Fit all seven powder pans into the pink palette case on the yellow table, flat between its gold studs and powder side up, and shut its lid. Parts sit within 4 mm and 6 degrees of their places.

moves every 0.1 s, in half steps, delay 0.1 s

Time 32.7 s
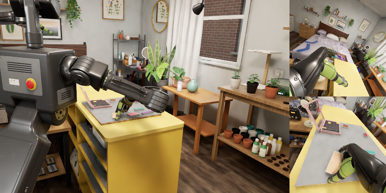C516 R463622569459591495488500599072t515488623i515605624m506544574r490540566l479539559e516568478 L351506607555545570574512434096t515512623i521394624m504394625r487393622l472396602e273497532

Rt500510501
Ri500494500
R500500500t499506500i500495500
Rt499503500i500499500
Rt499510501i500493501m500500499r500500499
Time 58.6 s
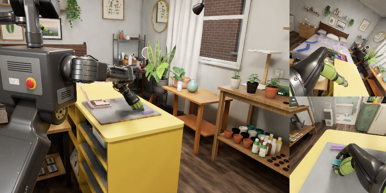C516 R500621604552582524543500410012t516527624i515565625m506544574r490540566l479539559e476556547 L351506607555545570574512434096t515512623i521394624m504394625r487393622l472396602e273497532

Rt500504499i501495499m500500499r500500499
Rt500511497i502488496m500500497r500500497l500500497
Rt501515495i503484494l501500497
Rt500509497i501491497m500500497r500500497
Rt500507498i501493498m500500497r500500497l501501498
Rm500500497r500500497l501500498
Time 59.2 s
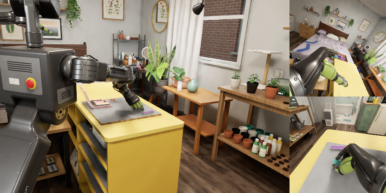C516 R500621604552582524543500410008t516530624i516561625m506544572r490540563l479539557e476556547 L351506607555545570574512434096t515512623i521394624m504394625r487393622l472396602e273497532

Rm500500497r500500497l500500498
Ri501493498m500500497r500500497l500500498
hold
Rm500500497r500501497l500501498
hold
R501494498m500500497l500501498
R498478499502498501500r499501499
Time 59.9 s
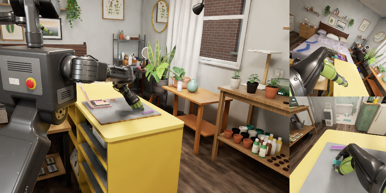C516 R500621604552582524543500410008t516530624i516562625m507544565r490541558l479540552e476556547 L351506607555545570574512434096t515512623i521394624m504394625r487393622l472396602e273497532

R493460500502492501500
R483452506500482500500t501508498m500501499r499501499l500501499
R472454511500472500500
R460458516500466500500
R451464520500462500500r500501499
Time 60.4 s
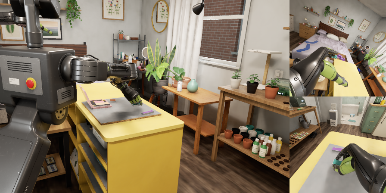C516 R496612606548582531554500416009t516530624i516562625m507545563r490542556l478542551e481550546 L351506607555545570574512434096t515512623i521394624m504394625r487393622l472396602e273497532

R445474525500462500500
R444482527500462500500
R442486526500462500500r500501500
R442488526500462500500
R442488526502462501500
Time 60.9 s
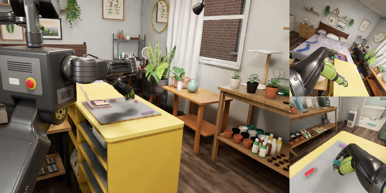C516 R480606614534582546580500440009t516530624i516562625m507545563r490543556l478542551e481544547 L351506608555545570574512434096t515512623i521394624m504394625r487393622l472396602e273497532

R441490528502462501500
R441492528500462500500
R441492528500462500500
R443492529502462501500
R443492529502462501500
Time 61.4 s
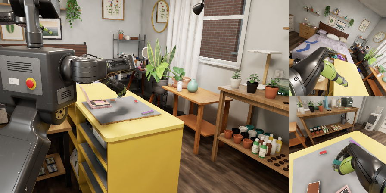C516 R464604622516582555596500472009t516530624i516562625m507545563r490543556l478542551e477541549 L351506607555545570574512434096t515512623i521394624m504394625r487393622l472396602e273497532

R441494528500462500500
R442498526500462500500
R441500528502460501500
R445504530502462501500t502509497i501492497
R446510528500462500500t502511497i501490497
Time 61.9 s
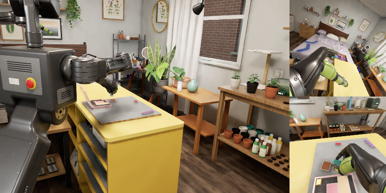C516 R446603631495582557600500508009t516530624i516562625m507545563r490543556l478542551e474539550 L351506607555545570574512434096t515512623i521394624m504394625r487393622l472396602e273497532

R447520526500462500500t502509498i501492498
R459530522503466499500t501511497i502490497
R473538514502472501500t501513496i502487496
R486538508502484501500t501515495i503485494
R495530501500494500500t501517495i503483494
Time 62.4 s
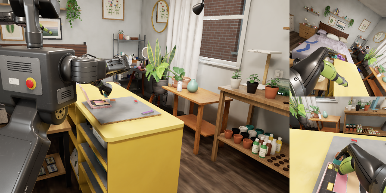C516 R433610638478582553592500539008t517531624i516562625m507545563r490543556l478542551e471543552 L351506608555545570574512434096t515512623i521394624m504394625r487393622l472396602e273497532

R498516499500498500500t500513496i502486495
Rt500506498i500493498m500500499
R502498497
hold
R502498497500500500500
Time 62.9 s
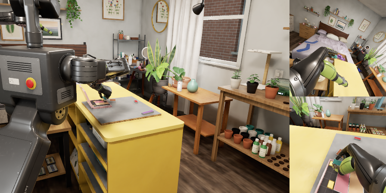C516 R432615638476582552591500542009t516530624i515562625m507545562r490543556l478542551e470546552 L351506607555545570574512434096t515512623i521394624m504394625r487393622l472396602e273497532

R505500496496496495500
R506502494492494493500
R503504495
R500508496
R501510498
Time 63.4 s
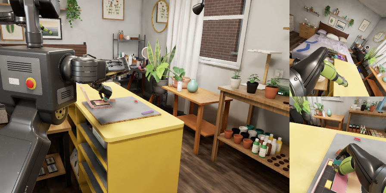C516 R433616637477584549590499544009t516530624i515562625m507545562r490543556l478542551e470545552 L351506607555545570574512434096t515512623i521394624m504394625r487393622l472396602e273497532

R499508497
R498504496
R499502497
R501502498
R501502498
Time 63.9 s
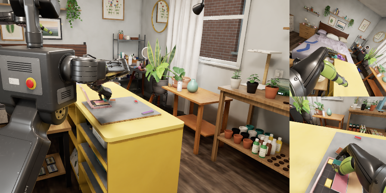C516 R433618637477584549590499544009t516530624i515562625m507545562r490543556l478542551e469547552 L351506607555545570574512434096t515512623i521394624m504394625r487393622l472396602e273497532

R501502498
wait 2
R502500497
hold
Rt500504499i501497499
Rt500501500i500500501
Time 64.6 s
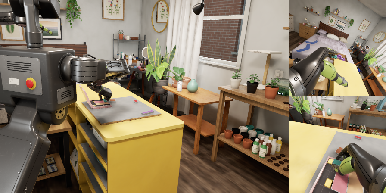C516 R433619637477584549590499544009t516530624i515562625m507545562r490543556l478542551e469548552 L351506607555545570574512434096t515512623i521394624m504394625r487393622l472396602e273497532

Rt500498500i500502500
Rt500498500i499503500
R501500498
hold
hold
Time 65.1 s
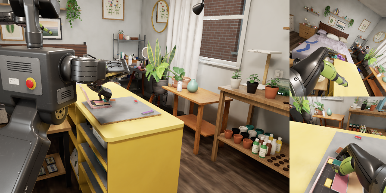C516 R433619637477584549590499544012t516527624i515563624m507545562r490543556l478542551e469548552 L351506607555545570574512434096t515512623i521394624m504394625r487393622l472396602e273497532

R501498498
R501494498i500503501
R501490498
R501480498m500500501
R501468498i500501500m500499505r500499502l500499501
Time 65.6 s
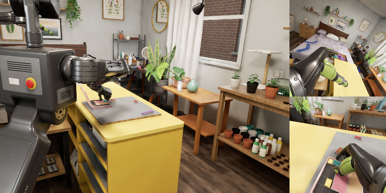C516 R433618637477584549590499544013t516528624i515566625m507545562r490543556l478542551e469547552 L351506608555545570574512434096t515512623i521394624m504394625r487393622l472396602e273497532

R501470498t499499501i500501500m500500507r500498506l501498505
R502484497i500501500m500500506r500498504l500498504
Rt499499500m500497505r500498507l501498506
Ri500501500m499498504r500499505
Rm499499504l501500504
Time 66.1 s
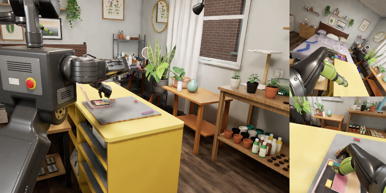C516 R433614637477584549590499544014t515526624i515567625m507543570r490540563l478539556e470544552 L351506607555545570574512434096t515512623i521394624m504394625r487393622l472396602e273497532

R502488497t500488500i500512500r500500502l500500502
R505472496t500476500i500523500
R517458487497498498500t500467500i500533499m500501501l500500501
R536450475490496497500t500472499i500527498
R557452464487494495500
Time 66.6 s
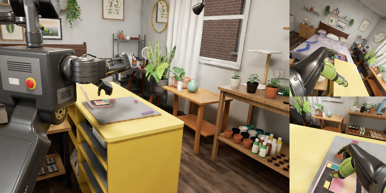C516 R435608635478585547589499545055t515499625i515596626m506543574r490540566l478539559e473541551 L351506608555545570574512434096t515512623i521394624m504394625r487393622l472396602e273497532

R574464454486494492500
R583478447485492491500
R586488446484492492500
R586494446484492492500
R587498445485494491500
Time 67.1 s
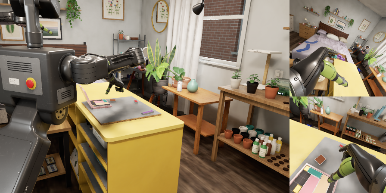C516 R456601622481592534586499551071t515489623i515605624m506544574r490540566l479539560e490531541 L351506607555545570574512434096t515512623i521394624m504394625r487393622l472396602e273497532

R587498445485494491500
R587502445485492491500e549484445
R586502446485492491500e541480448
R587504445485494491500e540486445
R586504446485494491500
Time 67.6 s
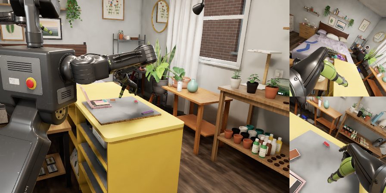C516 R479602607488597519582499557071t515489623i515605624m506544574r490540566l479539560e504526526 L351506607555545570574512434096t515512623i521394624m504394625r487393622l472396602e273497532

R586506446486494489500
R583514447486492489500
R583522447486492489500e532520442
R574532454486494489500e525526454
R560546462487496490500
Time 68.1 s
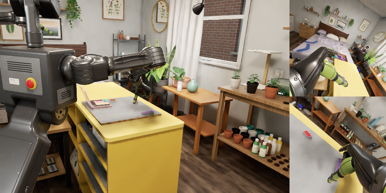C516 R502607592496600505578500562071t515489623i515605624m506544574r490540566l479539560e513527511 L351506607555545570574512434096t515512623i521394624m504394625r487393622l472396602e273497532

R538546476492496493500
R517542487
R505526496
R499510497
hold
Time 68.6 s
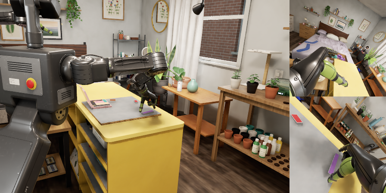C516 R510617588500600500577500564071t515489623i515605624m506544574r490540566l479539560e515533508 L352506607555545570574512434096t515512623i521394624m504394625r487393622l472396602e273497532

hold
hold
hold
R497496501
hold
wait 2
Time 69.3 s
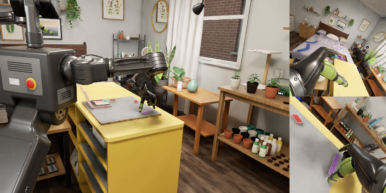C516 R509617588500600500577500564071t515489623i515605624m506544574r490540566l479539560e515533508 L351506607555545570574512434096t515512623i521394624m504394625r487393622l472396602e273497532

R501500498
R502504497497500501500
R503506495
R502508497
R501508498
R500508500
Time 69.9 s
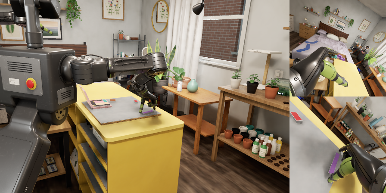C516 R510619588500600499577501564071t515489623i515605624m506544574r490540566l479539560e515533508 L351506607555545570574512434096t515512623i521394624m504394625r487393622l472396602e273497532

R498510499
R499510497
R499508497
R499508497
R498508499
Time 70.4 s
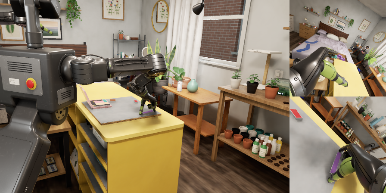C516 R510622588500600499577501564071t515489623i515605624m506544574r490540566l479539560e515535509 L351506607555545570574512434096t515512623i521394624m504394625r487393622l472396602e273497532

R498508499
R499498497
hold
hold
hold
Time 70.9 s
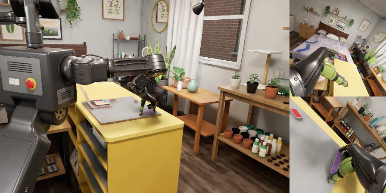C516 R510622588500600499577501564071t515488623i515605624m506544574r490540566l479539560e515535509 L351506607555545570574512434096t515512623i521394624m504394625r487393622l472396602e273497532

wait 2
Rt500508501i500489502
R501498498t500511501
R501496498
Rt500506500i500493500
R498500499i500497501
Rt500508501i500491501m500500499r500500499l500500499
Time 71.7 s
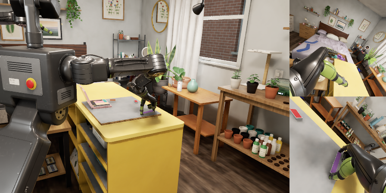C516 R510622588500600499577501564058t515498624i515598625m506544574r490540566l479539560e515535509 L351506607555545570574512434096t515512623i521394624m504394625r487393622l472396602e273497532

Rt501515501i501484502m500500497r500500497l501500497
Rt501519502i501480502
Rm500500497r500500497
R498494499t501520501i501480501m500500497r500500497l501500497
R496476500m500500497
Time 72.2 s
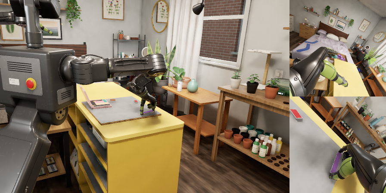C516 R510621588500600499577501564056t515499625i515596625m506544571r490540563l479539557e515535509 L351506607555545570574512434096t515512623i521394624m504394625r487393622l472396602e273497532

R485456502500496500500m500500497r500500497
R464444509500484500500m500500497r500501497l500500498
R443446517500472500500
R426458523501466498500m500500497r500501498l500501498
R413468529501464498500
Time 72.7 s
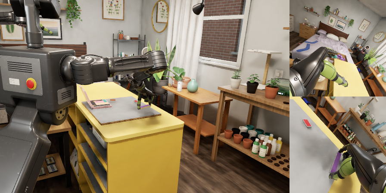C516 R503611590500600499569501572056t515499625i515595625m506544566r490540559l479539553e515531508 L352506607555545570574512434096t515512623i521394624m504394625r487393622l472396602e273497532

R407476531500464500500m500501497r500501498e481484535
R407482531499464502500e474480543
R405486530500464500500l500501499
R405490530500464500500t500519500r499501499
R405492530502464501500
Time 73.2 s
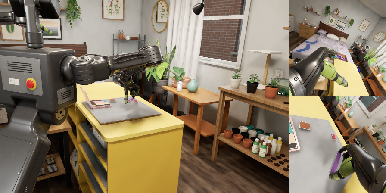C516 R478606599501600499542501591056t515499625i515595625m506545563r490541557l479540552e509526518 L351506608555546570574512434096t515512623i521394624m504394625r487393622l472396602e273497532

R407492531502464501500
R407492531500464500500
R405492530500464500500
R405494530500462500500
R406496528500462500500e452496546
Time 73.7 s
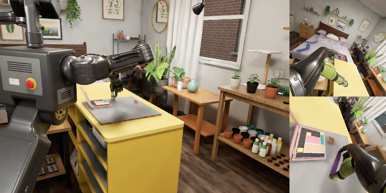C516 R453604608501600499509501600056t515499624i515595625m506545563r490542556l478541551e499526531 L351506607555545570574512434096t515512623i521394624m504394625r487393622l472396602e273497532

R408498529501464503500e447498545
R408504529501464503500
R408512529500464500500
R416520527500466500500
R428534522502468501500
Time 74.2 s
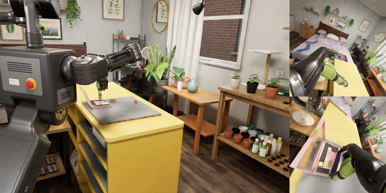C516 R427605616501600499474501597056t515499624i515595625m506545563r490542556l478541551e484527544 L351506607555545570574512434096t515512623i521394624m504394625r487393622l472396602e273497532

R449540516502476501500
R474538508502488501500
R492530502
R501514498
hold
